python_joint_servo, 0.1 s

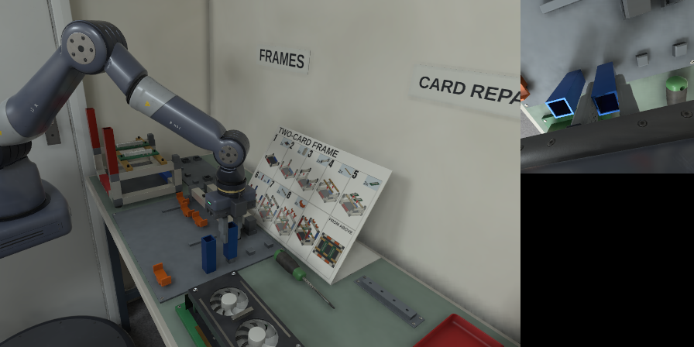R joints 54 57 62 0 61 -133, 395 -458 77, 0 0 -100, 98 -20 0, 25. Torso joints 516. Base. Camera -63 -953 547, 68 61 -41, 68 -73 5
arm.servo_j([0.941, 0.988, 1.089, 0.001, 1.065, -2.313])
arm.gripper.move(0.025)
torso.move(0.516)
base.move(0.000, 0.000, 0.000)

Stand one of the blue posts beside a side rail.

arm.servo_j([0.907, 0.915, 1.144, 0.001, 1.085, -2.280])
arm.gripper.move(0.000)
